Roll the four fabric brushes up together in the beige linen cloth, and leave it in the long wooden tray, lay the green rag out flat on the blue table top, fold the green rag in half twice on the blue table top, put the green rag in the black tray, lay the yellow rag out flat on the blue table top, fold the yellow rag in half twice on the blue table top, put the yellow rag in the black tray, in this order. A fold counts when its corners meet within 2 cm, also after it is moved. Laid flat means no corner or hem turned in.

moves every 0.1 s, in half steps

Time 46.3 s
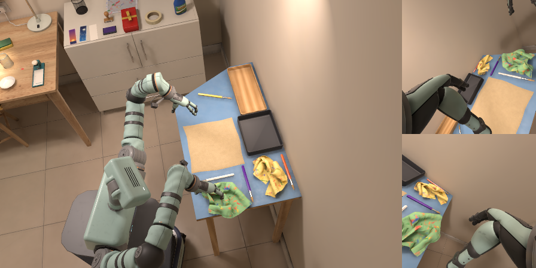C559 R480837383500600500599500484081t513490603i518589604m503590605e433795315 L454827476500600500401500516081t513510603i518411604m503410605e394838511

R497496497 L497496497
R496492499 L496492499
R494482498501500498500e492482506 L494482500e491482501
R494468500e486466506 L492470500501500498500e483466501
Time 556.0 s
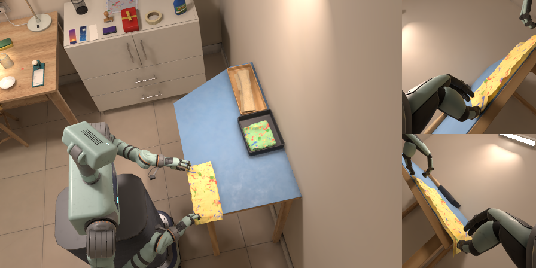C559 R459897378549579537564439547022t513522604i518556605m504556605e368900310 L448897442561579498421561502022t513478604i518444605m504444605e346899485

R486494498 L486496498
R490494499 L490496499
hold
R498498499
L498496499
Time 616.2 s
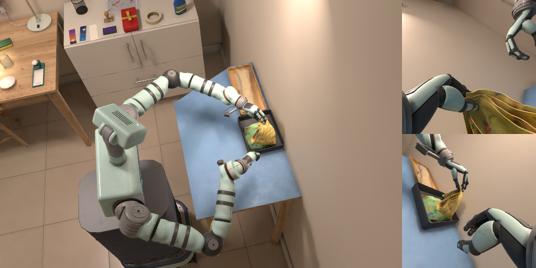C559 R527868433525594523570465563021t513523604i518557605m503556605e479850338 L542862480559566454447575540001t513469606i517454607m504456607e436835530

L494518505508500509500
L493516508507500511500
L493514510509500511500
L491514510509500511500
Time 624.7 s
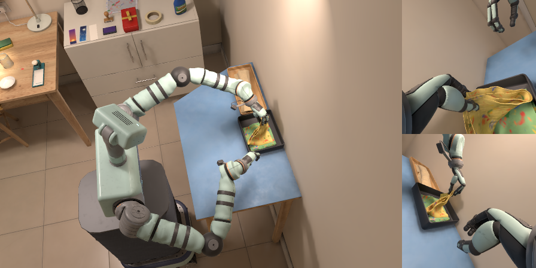C559 R527868433525594523570465563021t513523604i518557605m503556605e479850338 L542874487516598487425521562001t513470606i517455606m504456607e451808510

L496508507
L495510509
L493512508
L493512508
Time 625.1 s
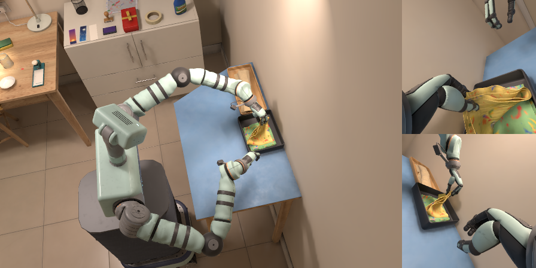C559 R527868433525594523570465563021t513523604i518557605m503556605e479850338 L542877489516598487424521562001t513470606i517455606m504456607e451810511

L493510508
L493510510
L493510508
L491508508499500497500
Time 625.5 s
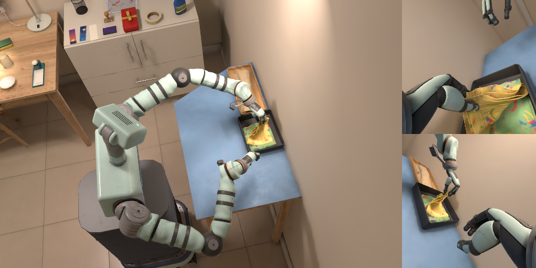C559 R527867433525594523570465563021t513523604i518557605m503556605e479850338 L541879491516598487424521562001t513470606i517455606m504456607e451812512

L491508508
L492506506
L493502502
L494500500498500499500
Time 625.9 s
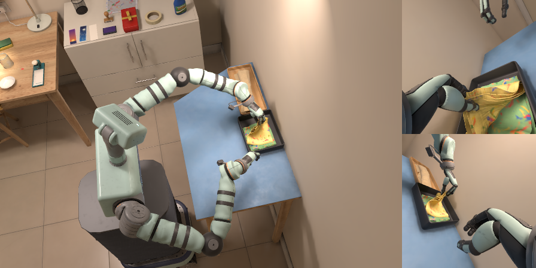C559 R527867433525594523570465563021t513523604i518557605m503556605e479850338 L540881492517598486425522562001t513470606i517455606m504456607e450813514

L496498499
hold
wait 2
L497490495501500498500
L499482491
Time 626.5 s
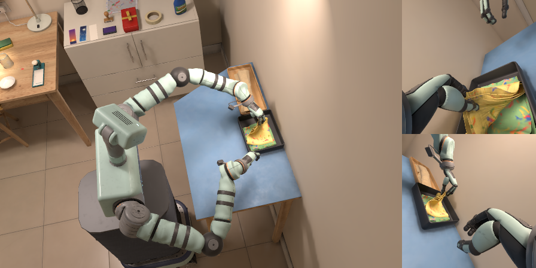C559 R527868433525594523570465563021t513523604i518557605m503556605e479850338 L540882492517597485425523562001t513470606i517455606m504456607e449813515

L500474487499500497500
L502470486497498497500
L502470486495498494500
L500472487495498494500
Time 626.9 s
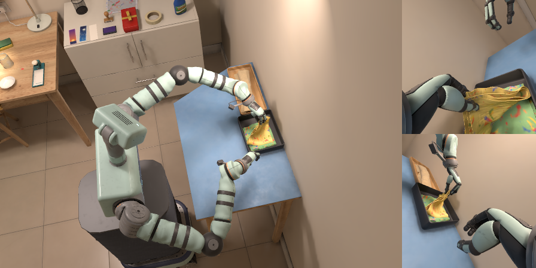C559 R527867433526594523570465563021t513523604i518557605m503556605e479850338 L541876489521596484425526561001t513470606i517455606m504456607e449810515

L500472487494498494500
L500474485494500492500
L500478487493500489500
L500478487491498489500
